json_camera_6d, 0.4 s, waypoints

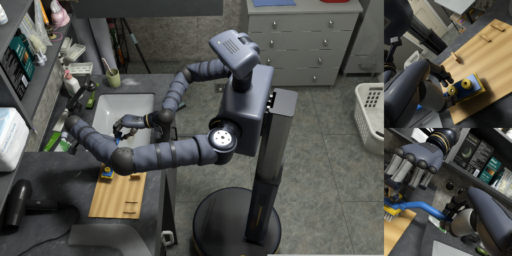R -314 37 1585, -61 60 51, -79 -44 -43, 11, tips 16 33 125, 21 59 125, 4 59 125, -13 57 122, -28 56 110. L -338 133 1512, 3 64 77, -99 -8 10, 24, tips 15 -27 124, 24 -66 125, 6 -66 125, -10 -40 63, -22 -39 58. Base. Camera 2323, -3 -64 -77
{"right": {"position": [-0.314, 0.037, 1.585], "rotation": [0.040, 0.666, -0.744, -0.788, -0.437, -0.434], "gripper": 0.011, "thumb": [0.016, 0.033, 0.125], "index": [0.021, 0.059, 0.125], "middle": [0.004, 0.059, 0.125], "ring": [-0.013, 0.057, 0.122], "little": [-0.028, 0.056, 0.110]}, "left": {"position": [-0.338, 0.133, 1.512], "rotation": [-0.122, 0.764, -0.634, -0.992, -0.076, 0.099], "gripper": 0.024, "thumb": [0.015, -0.027, 0.124], "index": [0.024, -0.066, 0.125], "middle": [0.006, -0.066, 0.125], "ring": [-0.010, -0.040, 0.063], "little": [-0.022, -0.039, 0.058]}, "base": [0.000, 0.000, 0.000]}

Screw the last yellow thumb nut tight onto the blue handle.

{"right": {"position": [-0.314, 0.038, 1.585], "rotation": [0.040, 0.668, -0.743, -0.788, -0.437, -0.434], "gripper": 0.000, "thumb": [0.016, 0.052, 0.119], "index": [0.020, 0.045, 0.120], "middle": [0.004, 0.057, 0.124], "ring": [-0.012, 0.055, 0.121], "little": [-0.028, 0.056, 0.110]}, "left": {"position": [-0.338, 0.133, 1.509], "rotation": [0.671, 0.557, -0.489, -0.741, 0.529, -0.414], "gripper": 0.024, "thumb": [0.015, -0.027, 0.124], "index": [0.024, -0.066, 0.125], "middle": [0.007, -0.066, 0.125], "ring": [-0.010, -0.040, 0.066], "little": [-0.022, -0.039, 0.060]}, "base": [0.000, 0.000, 0.000]}
